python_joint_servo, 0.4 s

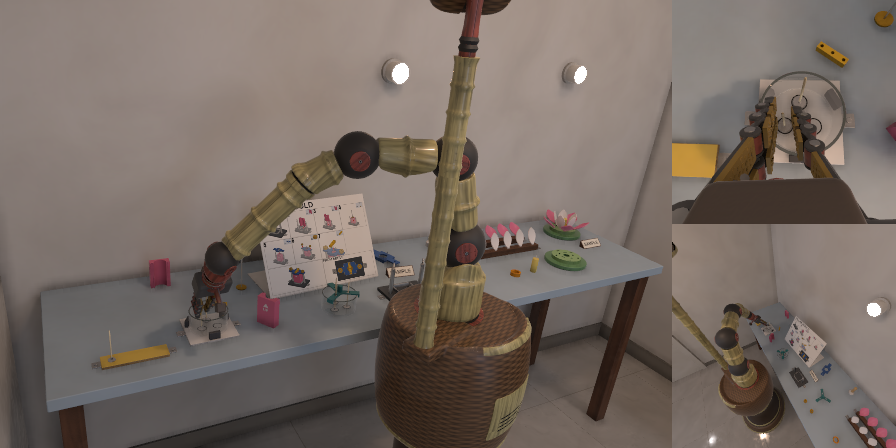R joints -50 13 68 57 -55 40 107, 567 415 84, 56 -15 -82, -25 -97 0, 17. Torso joints 243. Base. Camera -644 1179 938, 64 -67 -38, -70 -71 7
arm.servo_j([-0.872, 0.221, 1.180, 0.993, -0.953, 0.693, 1.871])
arm.gripper.move(0.017)
torso.move(0.243)
base.move(0.000, 0.000, 0.000)

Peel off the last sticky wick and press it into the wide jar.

arm.servo_j([-0.878, 0.158, 1.124, 1.038, -0.888, 0.735, 1.780])
